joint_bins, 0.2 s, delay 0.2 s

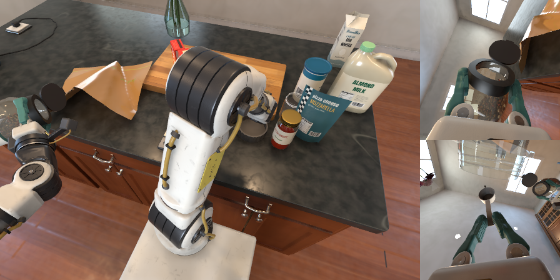R joints 111 13 2 128 -95 -101 14, 151 -508 276, 98 -14 11, 17 89 -42, 8. L joints 8 68 84 103 11 -49 15, 475 -268 275, 72 -69 0, -2 -2 -100, 70. Torso joints 685. Camera -35 -71 663, 18 -55 -82, -95 -32 0

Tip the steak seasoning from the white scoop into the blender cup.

114 136 139 100 105 113 90 0 128 128 128 128 128 128 128 213 128
